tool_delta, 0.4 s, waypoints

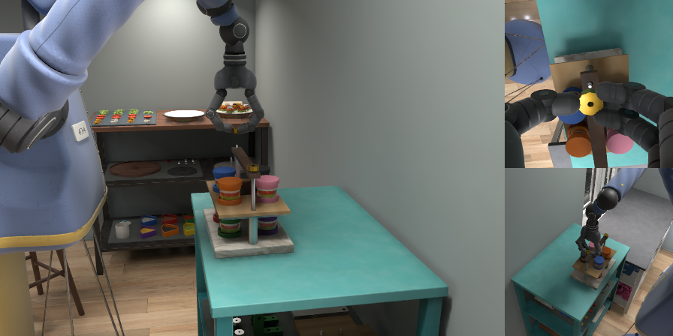R -43 281 1344, 1 100 0, 100 -1 0, 14, tips 0 -20 158, 15 16 159, -15 16 160. Base. Camera 530, 0 27 96, 100 0 0

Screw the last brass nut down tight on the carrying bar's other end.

R501501530497498500487t500510495i500492496m500492496 B500500500
